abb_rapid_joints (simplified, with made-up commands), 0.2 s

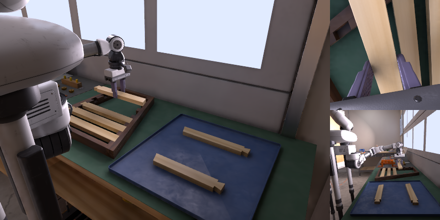R joints -72 104 78 101 74 99 61, 700 162 117, 0 -1 -100, -100 5 0, 39. Torso joints 523. Base. Camera -41 -530 525, 77 46 -44, 52 -85 2
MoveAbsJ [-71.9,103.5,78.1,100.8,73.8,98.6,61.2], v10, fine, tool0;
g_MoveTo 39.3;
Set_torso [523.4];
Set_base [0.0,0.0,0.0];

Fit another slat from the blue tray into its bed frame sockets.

MoveAbsJ [-72.6,103.0,79.0,95.8,75.5,99.2,67.1], v300, fine, tool0;
g_MoveTo 27.4;
Set_base [0.1,0.0,0.0];
